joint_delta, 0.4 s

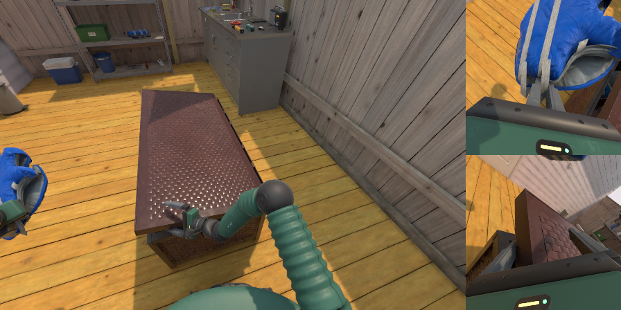R joints -12 68 26 106 139 54 -71, 480 261 615, 38 90 -23, 56 -2 83, 110. L joints 107 23 61 109 142 -22 21, 392 645 821, 45 46 -77, 72 -70 0, 12. Torso joints 365. Base. Camera 116 4 1354, 70 -3 -71, -4 -100 1

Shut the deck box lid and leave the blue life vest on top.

R456532471478536477452500 L511492505511502516500488 T501
